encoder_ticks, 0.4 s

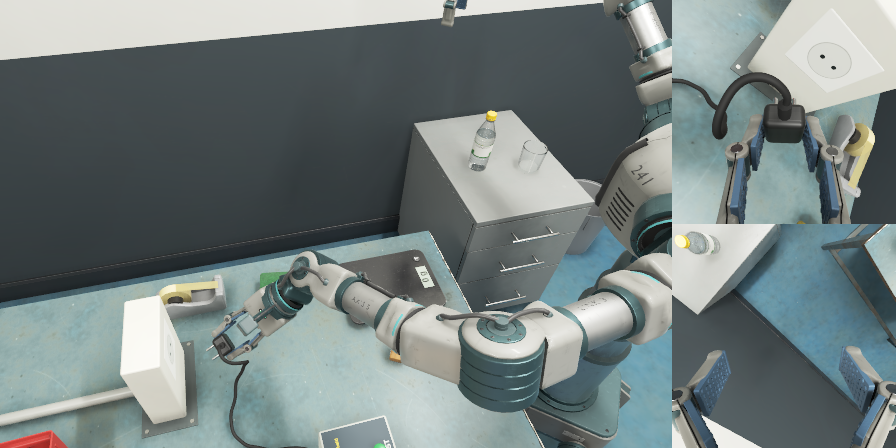R joints 144 30 -124 63 -51 103 -155, 553 -270 1196, 0 0 -100, 0 100 0, 96. L joints 109 56 -123 82 50 -56 -55, 670 524 888, 56 48 -68, 83 -32 46, 35. Torso joints 279. Base. Camera 317 835 1650, 29 -63 -72, -90 -44 2
3683,2384,638,2762,1462,3224,288,96,3293,2684,654,2977,2613,1409,1425,35,279,0,0,2048

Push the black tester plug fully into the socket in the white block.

3682,2385,638,2763,1462,3223,289,96,3253,2666,654,2946,2453,1432,1217,26,279,0,0,2048
